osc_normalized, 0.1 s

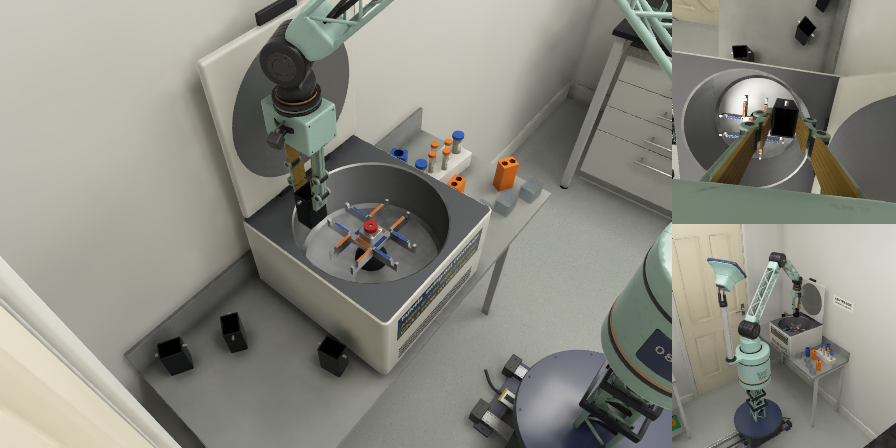R 372 -755 352, 2 0 -100, 0 -100 0, 43. Base. Camera 875 -159 1167, -45 -46 -77, -66 74 -6

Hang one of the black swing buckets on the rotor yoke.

[-0.129, -0.005, -0.063, 0.000, 0.000, 0.000, 0.62, 0.000, 0.000, 0.000]
